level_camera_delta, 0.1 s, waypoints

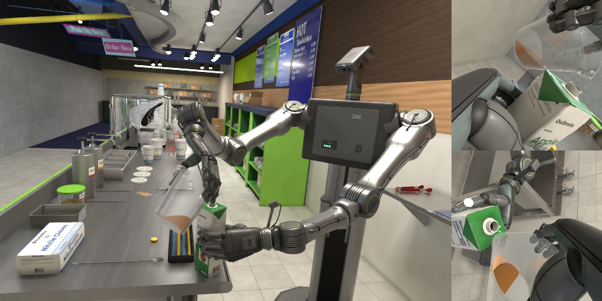R -88 269 757, -40 80 -45, 87 16 -47, 114, tips 18 -4 148, 26 134 142, 5 125 149, -14 123 145, -33 122 123. L -18 420 797, -69 24 68, 71 0 71, 61, tips 18 -16 148, 24 -95 149, 5 -96 149, -15 -96 144, -33 -106 130. Camera 559, 1 19 98, 100 -6 0

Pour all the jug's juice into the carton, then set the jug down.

R517492484495493504487t498516501i500476507m499482501r500500500l500500500 L500500500500500500486t501466493i500518498m501509498r500505500l500499500
